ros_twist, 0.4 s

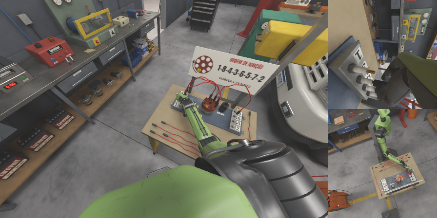R 622 -362 102, 46 -67 -59, 82 57 -1, 11, tips 14 35 121, 15 77 126, 6 44 67, -10 42 59. Base. Head -18 56. Camera 117 -21 799, 53 -17 -83, -31 -95 0

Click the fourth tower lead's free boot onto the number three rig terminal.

twist: {linear: {x: 0.012, y: 0.011, z: 0.043}, angular: {x: -0.01, y: 0.00, z: -0.01}}
gripper: {position: 0.018}
thumb: {thumb_x: -0.001, thumb_y: 0.001, thumb_z: 0.002}
index: {index_x: -0.001, index_y: -0.012, index_z: -0.001}
middle: {middle_x: 0.000, middle_y: 0.000, middle_z: 0.007}
ring: {ring_x: 0.000, ring_y: -0.003, ring_z: 0.012}
cmd_vel: {linear: {x: 0.000, y: 0.000}, angular: {z: 0.002}}
head: {pan: 0.00, tilt: 0.00}
